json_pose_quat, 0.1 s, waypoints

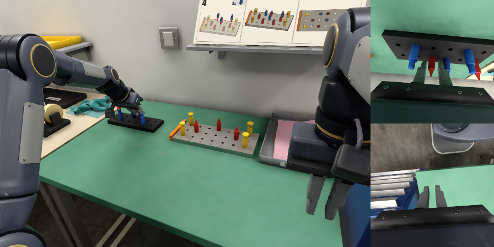R 285 -253 172, 0 0 -100, 0 100 0, 13. L 652 355 49, 57 0 -82, 0 100 0, 25. Base. Camera 4 -190 451, 77 40 -49, 43 -90 -7
{"right": {"position": [0.285, -0.253, 0.172], "rotation": [0.000, 0.002, 1.000, 0.001], "gripper": 0.013}, "left": {"position": [0.652, 0.355, 0.049], "rotation": [0.301, -0.001, 0.954, -0.001], "gripper": 0.025}, "base": [0.000, 0.000, 0.000]}

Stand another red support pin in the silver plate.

{"right": {"position": [0.285, -0.254, 0.172]}, "left": {"position": [0.659, 0.354, 0.041], "rotation": [0.303, 0.002, 0.953, 0.000]}}
